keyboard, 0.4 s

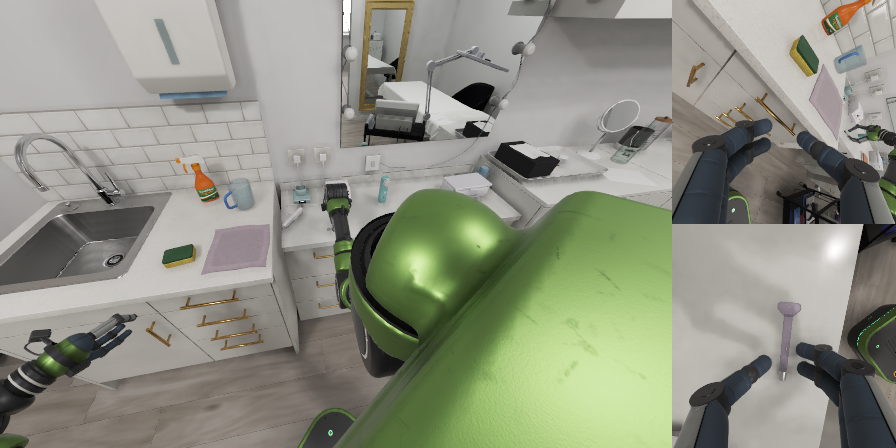R -6 707 743, 8 100 3, 35 0 -94, 26, tips 0 -22 146, 12 21 147, -12 21 147. L -530 581 241, 12 61 79, 60 -67 43, 27, tips 0 23 145, 12 -21 146, -12 -21 146. Camera 739, 0 69 73, 100 0 0

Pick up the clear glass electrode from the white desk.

R> f6
